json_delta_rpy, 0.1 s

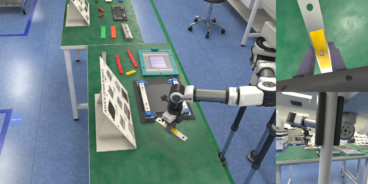R 752 212 900, 0 1 -100, -81 -58 -1, 27. Base. Camera 1099 1073 1905, -15 -74 -65, -99 16 5

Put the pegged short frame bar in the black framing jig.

{"arm": {"position": {"x": -3.5, "y": -15.6, "z": 0.6}, "rotation": {"roll": 0.0, "pitch": 0.0, "yaw": 3.7}, "grip": 0.13}}
